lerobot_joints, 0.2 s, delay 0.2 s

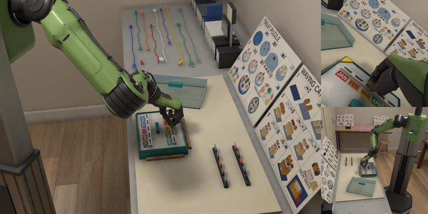R joints -36 51 116 -71 93, 288 -447 890, 0 -4 -100, 51 -86 4, 0, tips 15 40 124, 24 54 125, 7 53 125, -10 43 56. Torso joints 836. Base. Camera -890 -872 1789, 77 31 -55, 34 -94 -5
{"j1.pos": -35.7, "j2.pos": 50.7, "j3.pos": 115.9, "j4.pos": -71.2, "j5.pos": 93.2, "grip.pos": 0, "thumb_x.pos": 14.8, "thumb_y.pos": 40.0, "thumb_z.pos": 124.2, "index_x.pos": 23.9, "index_y.pos": 54.0, "index_z.pos": 125.3, "middle_x.pos": 6.7, "middle_y.pos": 52.5, "middle_z.pos": 125.3, "ring_x.pos": -9.9, "ring_y.pos": 42.9, "ring_z.pos": 55.6, "t1.pos": 836.5, "forward.pos": 0.0, "left.pos": 0.0, "turn_left.pos": 0.0}

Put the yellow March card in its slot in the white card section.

{"j1.pos": -35.8, "j2.pos": 50.7, "j3.pos": 116.0, "j4.pos": -71.2, "j5.pos": 93.2, "grip.pos": 5, "thumb_x.pos": 14.7, "thumb_y.pos": 35.9, "thumb_z.pos": 124.5, "index_x.pos": 23.8, "index_y.pos": 58.0, "index_z.pos": 125.6, "middle_x.pos": 6.9, "middle_y.pos": 56.3, "middle_z.pos": 125.6, "ring_x.pos": -9.9, "ring_y.pos": 42.9, "ring_z.pos": 55.5, "t1.pos": 836.5, "forward.pos": 0.0, "left.pos": 0.0, "turn_left.pos": 0.0}
